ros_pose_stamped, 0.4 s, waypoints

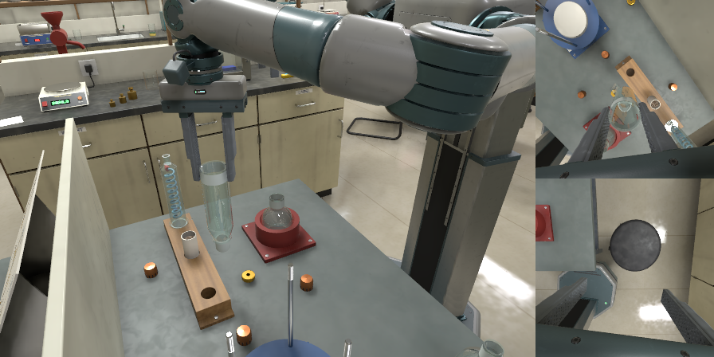R 419 -311 1136, 0 0 -100, 0 -100 0, 128. L 673 206 1083, 0 0 -100, 93 -36 0, 49. Base. Camera 727 760 1381, -23 -84 -50, -96 28 -3
right_pose: {position: {x: 0.4191, y: -0.3112, z: 1.1364}, orientation: {x: -1.000, y: 0.000, z: 0.001, w: 0.001}}
right_gripper: {position: 0.1280}
left_pose: {position: {x: 0.6730, y: 0.2063, z: 1.0834}, orientation: {x: -0.823, y: -0.568, z: -0.002, w: 0.001}}
left_gripper: {position: 0.0492}
base: {forward: 0.0000, left: 0.0000, turn_left: 0.000}

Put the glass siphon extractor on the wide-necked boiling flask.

right_pose: {position: {x: 0.4191, y: -0.3115, z: 1.1364}, orientation: {x: -1.000, y: 0.000, z: 0.001, w: 0.001}}
left_pose: {position: {x: 0.5471, y: 0.1023, z: 1.1284}, orientation: {x: -0.823, y: -0.568, z: 0.003, w: -0.001}}
left_gripper: {position: 0.0366}
